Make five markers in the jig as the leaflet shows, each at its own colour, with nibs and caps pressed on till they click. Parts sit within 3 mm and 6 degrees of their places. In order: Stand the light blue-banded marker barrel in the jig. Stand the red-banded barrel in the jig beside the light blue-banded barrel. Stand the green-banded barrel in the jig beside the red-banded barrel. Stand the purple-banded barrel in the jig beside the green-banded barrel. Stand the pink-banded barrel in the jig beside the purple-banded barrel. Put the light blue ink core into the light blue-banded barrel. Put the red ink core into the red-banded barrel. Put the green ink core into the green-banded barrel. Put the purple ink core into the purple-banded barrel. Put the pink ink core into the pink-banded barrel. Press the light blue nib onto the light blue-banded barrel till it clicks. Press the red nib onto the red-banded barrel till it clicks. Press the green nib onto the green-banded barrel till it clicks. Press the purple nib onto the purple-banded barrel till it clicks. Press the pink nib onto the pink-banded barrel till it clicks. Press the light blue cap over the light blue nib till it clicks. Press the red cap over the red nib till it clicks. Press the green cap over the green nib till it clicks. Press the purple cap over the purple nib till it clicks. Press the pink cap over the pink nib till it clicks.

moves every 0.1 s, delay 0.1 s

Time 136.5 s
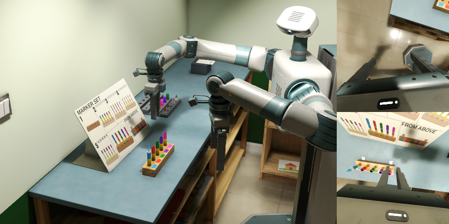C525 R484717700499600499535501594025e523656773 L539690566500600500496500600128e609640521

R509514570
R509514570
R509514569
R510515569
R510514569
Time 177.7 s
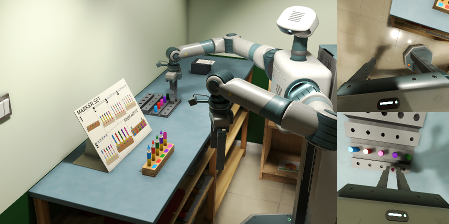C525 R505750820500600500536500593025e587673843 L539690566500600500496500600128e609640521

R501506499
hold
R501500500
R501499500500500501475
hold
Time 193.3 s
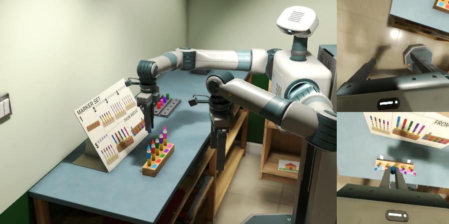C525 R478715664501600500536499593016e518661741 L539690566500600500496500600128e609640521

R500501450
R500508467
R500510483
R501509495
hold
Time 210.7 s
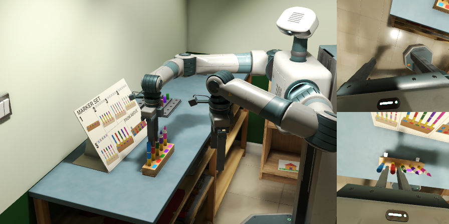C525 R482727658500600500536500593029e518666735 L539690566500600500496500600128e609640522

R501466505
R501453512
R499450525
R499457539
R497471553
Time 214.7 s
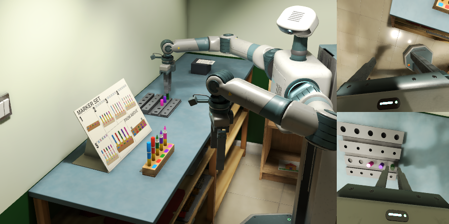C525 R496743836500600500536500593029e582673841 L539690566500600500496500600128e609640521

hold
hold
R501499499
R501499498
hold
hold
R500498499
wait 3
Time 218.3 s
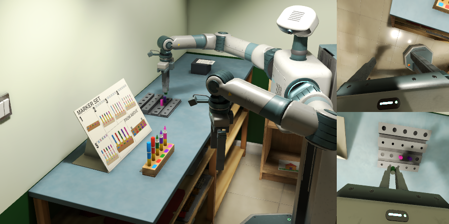C525 R494727797500600500536500593016e570668835 L539690566500600500496500600128e609640521

R496490430
R496490431
R496490431e463496472
R496490431
R496490431
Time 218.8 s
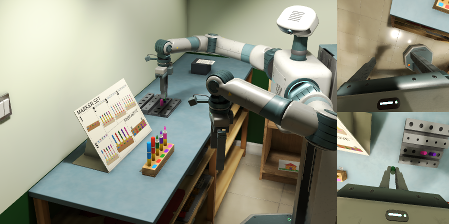C525 R492724770500600500536500593016e558668826 L539690566500600500496500600128e609640521

R497490431
R496490432
R496490432
R496490432
R496490432e466492451
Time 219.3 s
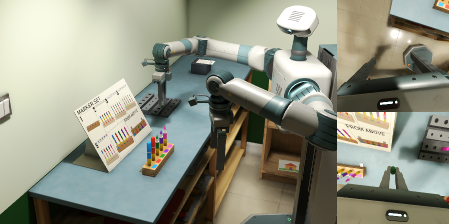C525 R490719737500600500536500593016e538666805 L539690566500600500496500600128e609640521

R497490432
R497490432
R497490431
R496490432
R496490432
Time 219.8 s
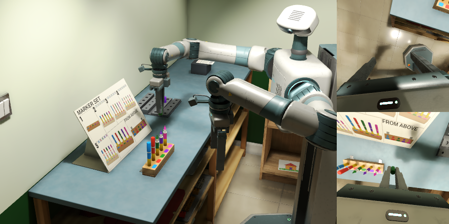C525 R488716710501600500536500593016e527663787 L539690566500600500496500600128e609639521

R496491432
R496493432
R497496433
R497501440
R498506450
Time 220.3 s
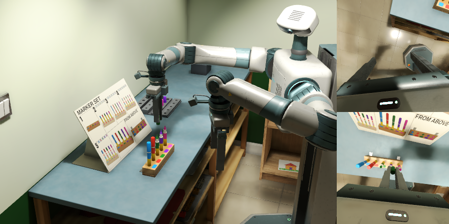C525 R487713680501600500536499593016e519660760 L539690566500600500496500600128e609639521

R498510467
R499512483
R500509495
hold
hold
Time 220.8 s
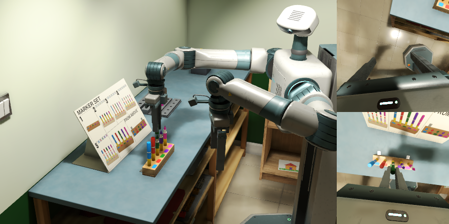C525 R486717668500600500536500593016e518662746 L539690566500600500496500600128e609639521

hold
hold
hold
hold
R502499502
hold
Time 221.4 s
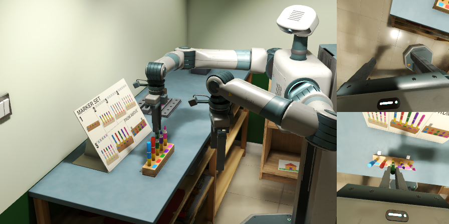C525 R486717668500600500536500593016e518662747 L539690566500600500496500600128e609639521

R501499502
hold
hold
hold
R501505501
R501511501
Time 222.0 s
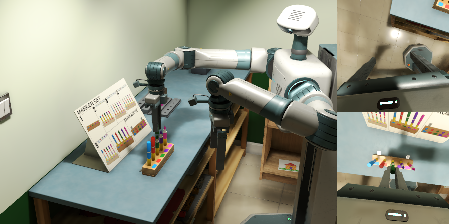C525 R486717668500600500536500593016e518662747 L539690566500600500496500600128e609639521

R501517502
R501519501
R501518501
R502515501
R501512501
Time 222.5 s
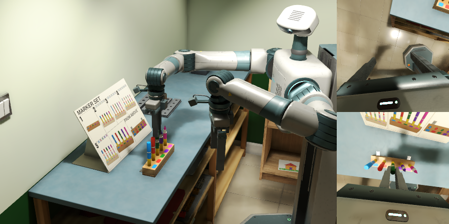C525 R486724669500600500536500593016e518666747 L539690566500600500496500600128e609639521

R501511501
R501508501
R501510502
hold
R501508502
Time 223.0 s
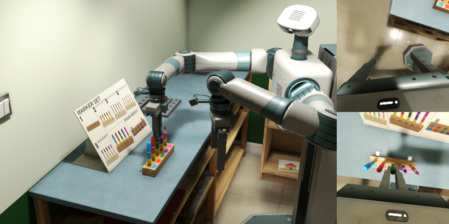C525 R486727668500600500536501593016e518667747 L539690566500600500496500600128e609639521

R501505501
R501500501
R501496501
R501492501
R502491501
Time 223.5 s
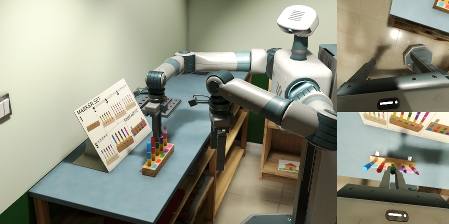C525 R486727668500600500536500593016e518667747 L539690566500600500496500600128e609639521

hold
hold
hold
hold
R501503501
R501506501
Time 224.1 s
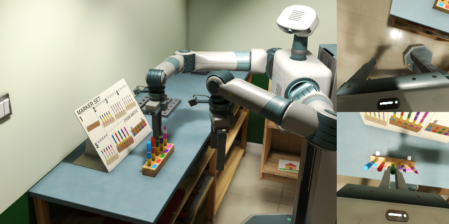C525 R486725668500600500536500593016e518666747 L539690566500600500496500600128e609639521

R501506501
R501503501500500500513
hold
hold
hold
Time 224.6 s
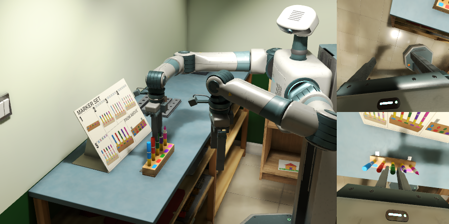C525 R486727668500600500536500593029e518667747 L539690566500600500496500600128e609639521

R501498501
R501491501
R501482502
R502466505
R503453511
R506449523
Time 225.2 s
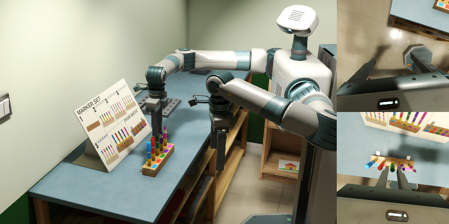C525 R486717670500600500536500593029e518662748 L539690566500600500496500600128e609639521

R510456536e506470533
R513473551e509475548
R515489560e512485557
R515502565
R513509567
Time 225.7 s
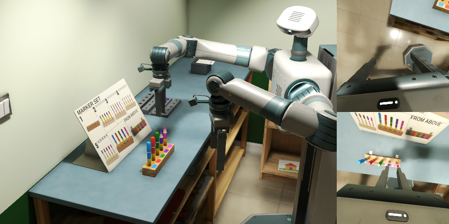C525 R491707690499600500536501593029e522653769 L539690566500600500496500600128e609640521

R510513568
R507514568
R506514568
R505515568
R504514568
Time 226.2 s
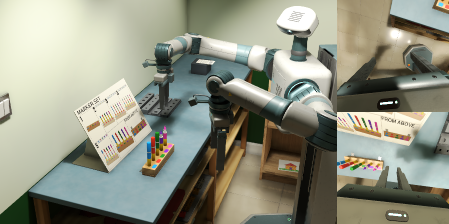C525 R493712716500600499536501593029e529657790 L539690566500600500496500600128e609640521

R503514568e531508548
R503514567
R502514567
R502514567
R501514568
